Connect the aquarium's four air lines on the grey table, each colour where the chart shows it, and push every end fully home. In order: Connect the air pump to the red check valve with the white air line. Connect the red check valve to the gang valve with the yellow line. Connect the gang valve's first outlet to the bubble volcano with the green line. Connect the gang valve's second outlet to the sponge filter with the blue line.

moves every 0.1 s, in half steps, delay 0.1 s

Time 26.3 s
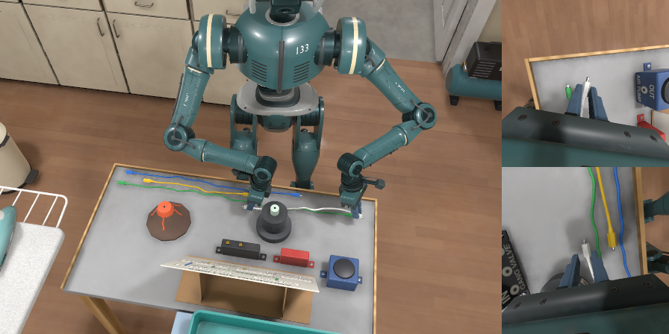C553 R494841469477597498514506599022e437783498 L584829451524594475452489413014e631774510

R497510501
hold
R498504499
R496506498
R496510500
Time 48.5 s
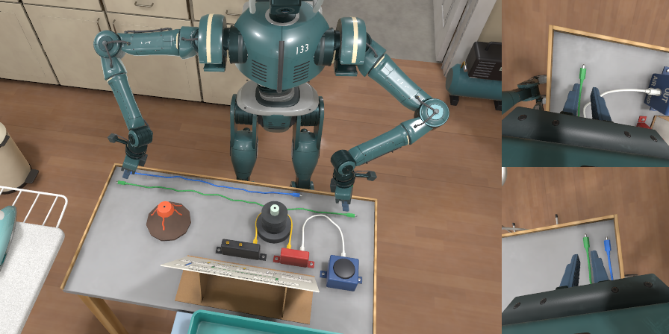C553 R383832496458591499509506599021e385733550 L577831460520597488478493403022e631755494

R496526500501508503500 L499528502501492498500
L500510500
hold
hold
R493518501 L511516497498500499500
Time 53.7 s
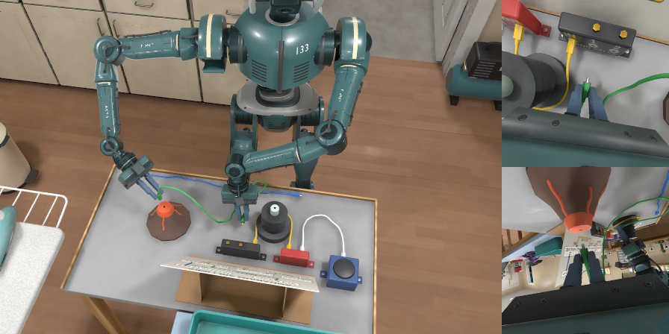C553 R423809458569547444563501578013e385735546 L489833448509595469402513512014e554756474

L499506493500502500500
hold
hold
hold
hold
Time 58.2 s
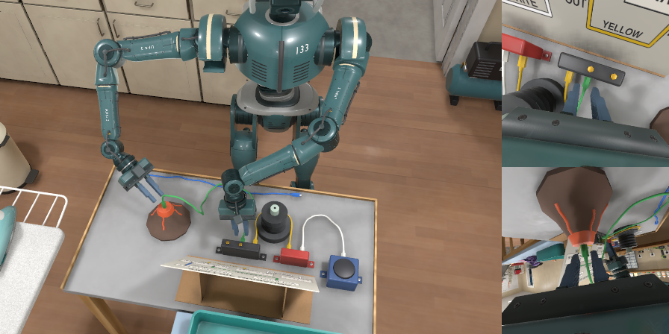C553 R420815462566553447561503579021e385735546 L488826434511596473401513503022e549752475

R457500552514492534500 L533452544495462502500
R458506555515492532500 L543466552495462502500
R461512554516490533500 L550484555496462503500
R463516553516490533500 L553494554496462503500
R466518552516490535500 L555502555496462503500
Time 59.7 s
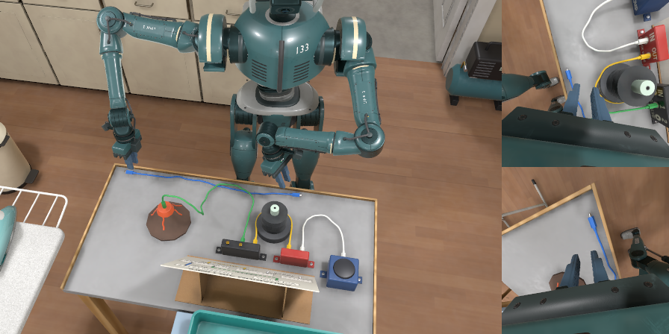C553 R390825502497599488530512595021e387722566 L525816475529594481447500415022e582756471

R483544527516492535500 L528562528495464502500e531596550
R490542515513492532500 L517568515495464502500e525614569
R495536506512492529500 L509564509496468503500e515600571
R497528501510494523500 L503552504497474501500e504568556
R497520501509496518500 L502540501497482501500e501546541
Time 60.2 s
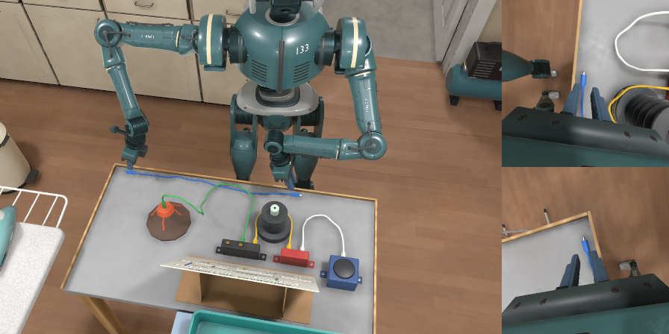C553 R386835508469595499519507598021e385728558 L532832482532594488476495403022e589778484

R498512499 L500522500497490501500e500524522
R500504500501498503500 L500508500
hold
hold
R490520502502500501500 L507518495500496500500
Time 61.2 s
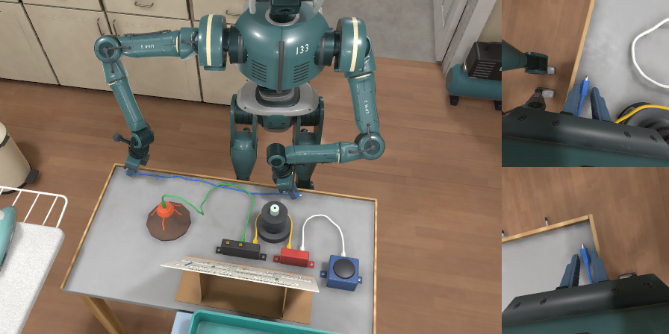C553 R383845508461592502516505599021e385735550 L535844481534594491489494401022e591786491

hold
hold
R500500500500500500478 L500500500500500500478
hold
hold
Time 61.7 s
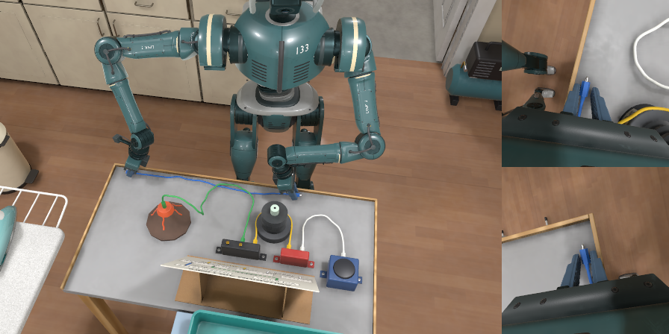C553 R383846508461592502516505599015e385735549 L535845480534594491489494401017e591786491

hold
hold
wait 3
R504484502500498500500 L498474504500504500500
R508466506 L495442504499510502500
R516448508503492499500 L495412506502516505500
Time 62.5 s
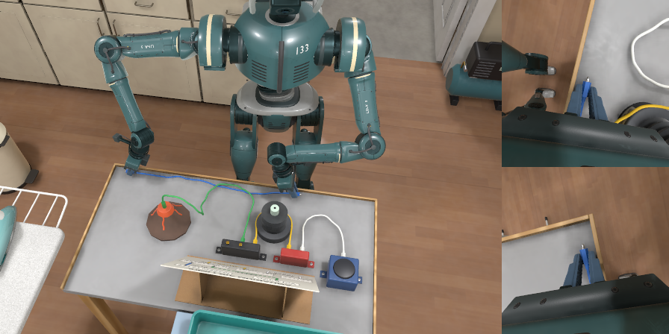C553 R383843509461592502515505599013e385735550 L535841481533594490487494401014e591786491

R523440508506486497500 L498398508504522509500
R530440507510478494500 L503398506504528513500
R534444509513472493500 L508406506504532518500
R537452508513468493500 L511422506505532521500e551458484
R538460504513466493500 L514434503506530523500e560444484
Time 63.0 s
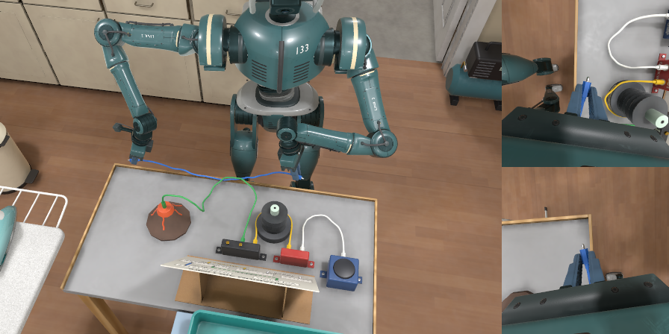C553 R390828511464593502497497600013e385727559 L535816483518597486465493407014e597778486

R542468502514466491500 L515446501508528524500e568448495
R547472497514466491500 L514454498509526527500e569462511
R556474491514464491500 L511460497510520528500e570472521
R567478483514464491500 L510462494511514531500
R583482475513464489500 L507468490511508531500
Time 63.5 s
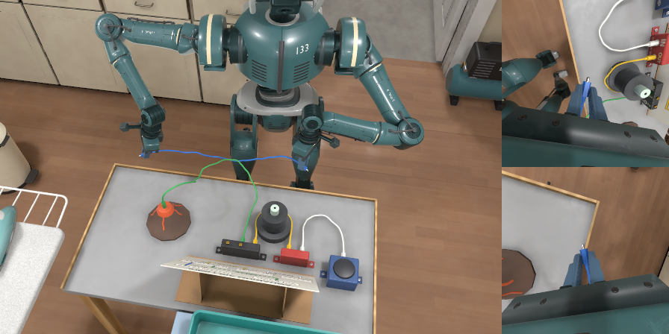C553 R403820510470596503465487593013e386725561 L538803483492599491447488416014e614767486

R594486467511464488500 L505476487512502533500e557496546
R602490460508466488500 L500484482515496532500e548504547
R604494455506470489500 L499490479515490532500
R606498452504472488500 L498494478514486530500
R605500451503474490500 L495498479514482530500
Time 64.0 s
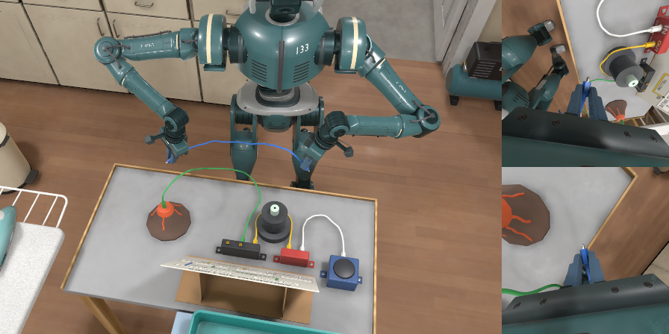C553 R429817501479598503438485577013e385735546 L539798478463593501453482414014e628765497

R603502450500476491500e528554398 L490500477514478530500
R598502450497476492500 L487500473512476529500
R591504450494478495500 L483500473510476528500
R584506451491478495500 L480500474510474528500
R577506452487480495500 L478500473510474528500
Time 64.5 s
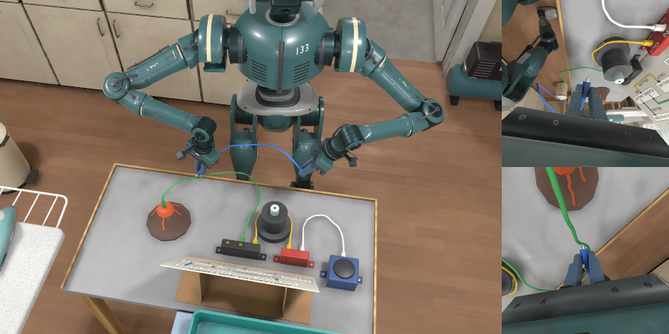C553 R455818488485599497422490561013e393750520 L536797472440580501476483405014e634766506

R569506455487480495500 L477500470509472527500
R562506458484482496500 L473500470507470526500
R558508458483482498500e538518457 L470498471505470525500
R552510457482482500500e536516460 L468498470503470524500
R547512457480482499500e534516468 L466500469503468524500
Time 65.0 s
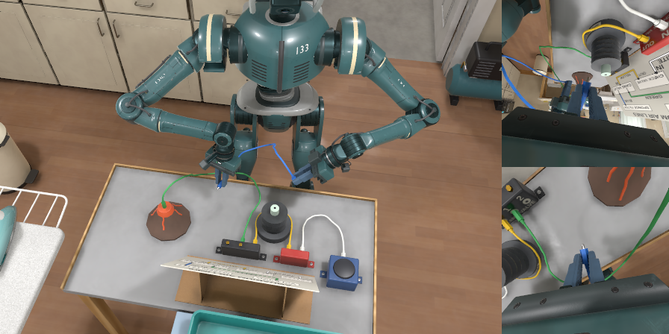C553 R472820476490598482412500547013e404757506 L529797464424564488505487401014e634771511

R542516454480482499500e528516476 L467500467503468524500
R536522449483482498500e526512480 L467500467502470526500
R526530441485480499500 L467502465502470526500
R517538437487480500500 L465502464503470524500e449566532
R507544434489478499500 L467502465501472523500e438574542
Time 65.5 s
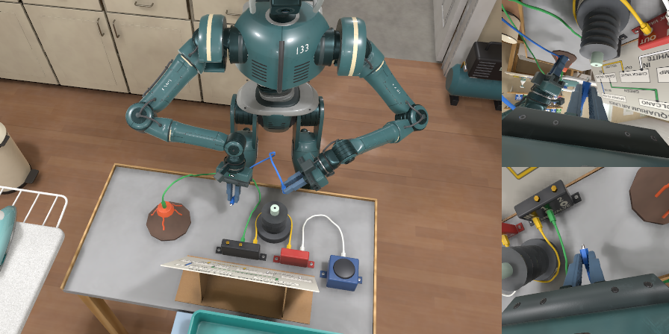C553 R481826463495594465405507531013e411761499 L521798455418546467534494406014e628781515

R497546436492480498500 L472504467501474521500e434568545
R492540446495484497500 L480504474499480515500e445550537
R491530461498488499500 L487502482500486509500e458534525
R492516480 L493500492e477518513
L496500498499498502500
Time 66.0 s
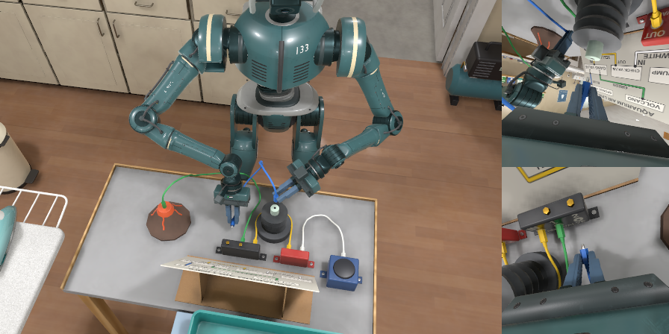C553 R481836449501592461402508516013e414762498 L515799448419535452551500414014e614796524

hold
R500500500
hold
R500502496 L500504500
R496512473498500499500 L501518498e492508512
R494520452 L501532498503500499500e483514520
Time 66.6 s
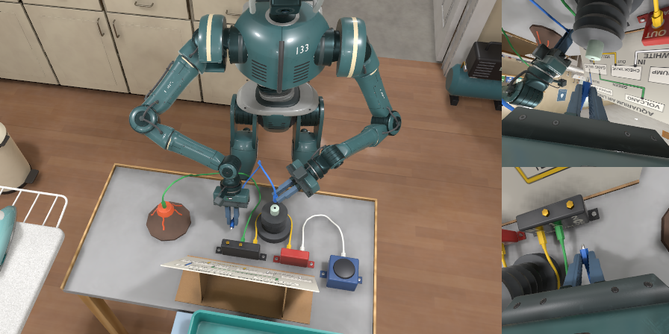C553 R480836448501592461402508516013e414762498 L515799448419534452551500414014e613797525

R494516452 L501534498e482514522
R494504463 L500528500e486512518
R495500475 L500520500e488510514
R496498482 L500518500e489508512
R497498485 L500518500
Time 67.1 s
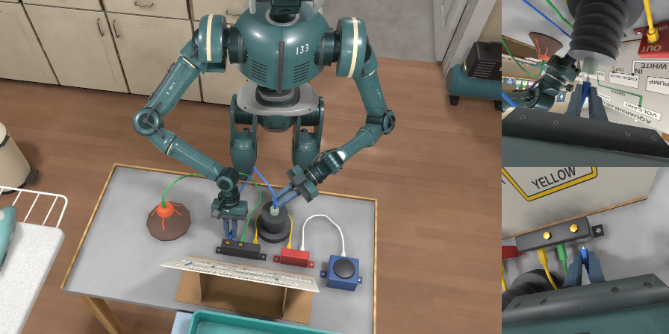C553 R479839438502592460402509516013e417763496 L515806448419535452551501414014e609800529

R497500485 L500518500
R497500485 L500520500
R496500482 L500522500
R497500480 L500526500
R497500480 L500524500
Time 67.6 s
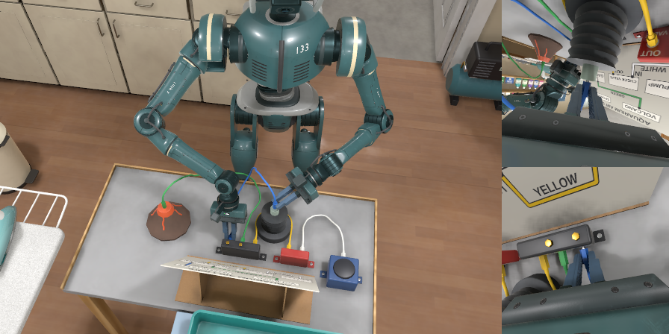C553 R479839436502592461402509516013e418762495 L515809448419533452551501414014e608800531

L500522500
hold
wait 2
R498500495 L500510500
R499500502 L500500500
R501500503 L500498500
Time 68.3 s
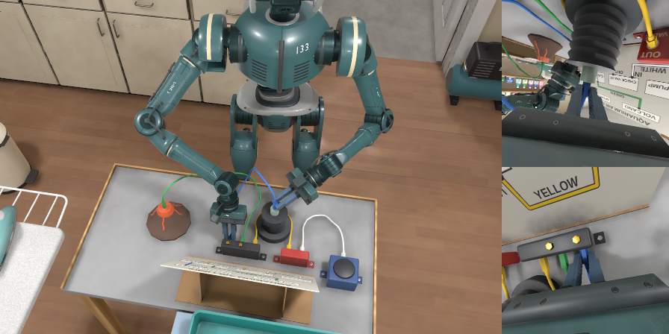C553 R478839435502592461402509516013e418762494 L515809448419533452551501414014e608800531

hold
hold
hold
R501500503500500500515 L502498501500500500514
R501500503500500500508 L502498501500500500508
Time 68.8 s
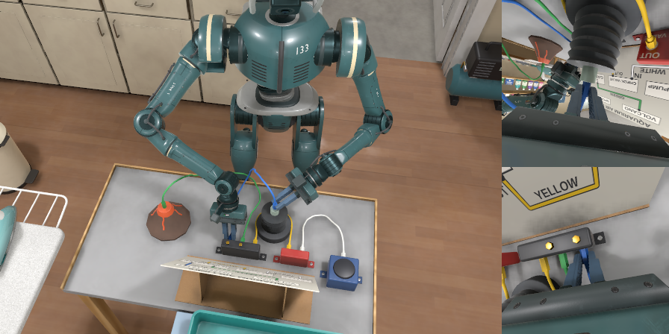C553 R478839435502592460402509516014e418763495 L515809448419535453551501414014e607801531

hold
hold
R498488504 L509496505
R497464510 L526488516497500501500
R493438519501500498500 L549476523e552476522
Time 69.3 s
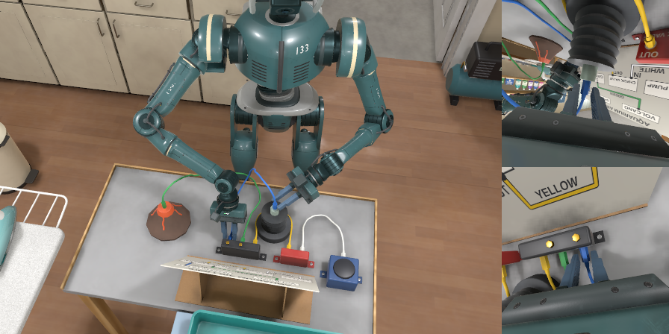C553 R478837436502592460402509516021e417762495 L516808449419535453551501414022e608800531

R486422531503500499503 L567464528500500500503e571464523
R479416541503500499524 L577456524503500499524e578454523
R473420551504500500500 L579452521e578446520
R471426555504500500536 L577448513500500500535e575440516
R470436554 L569450506e568438513
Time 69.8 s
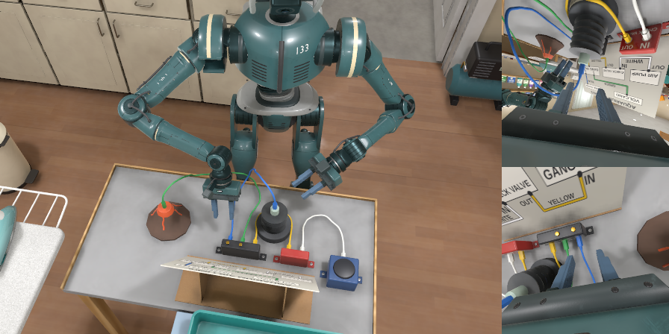C553 R473817446502592462402509516045e407753500 L535798455419535452551501414047e625790537

R473450547500500500540 L556458504499500502539
R479464536497500501500 L541468503
R488478523495500502500 L526480502
R495490509497500501500 L512492499
hold
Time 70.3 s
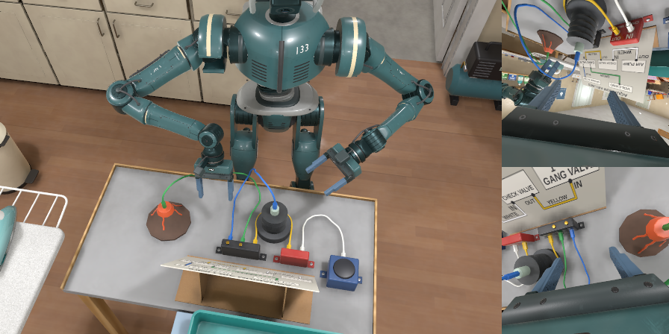C553 R468807455502591459402509516090e399747508 L546789456419535452551501414090e638778540

hold
hold
hold
hold
hold
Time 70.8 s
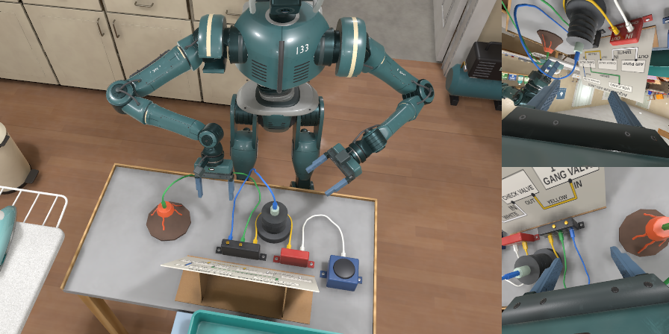C553 R468807455502592460402509516090e399747508 L546789456419534452551501414090e638777540

hold
hold
hold
hold
hold
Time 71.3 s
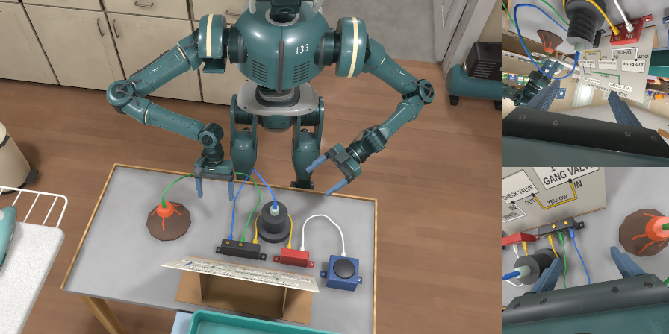C553 R468807455502592460402509516090e399747508 L546789456419534452551501414090e638777540

done
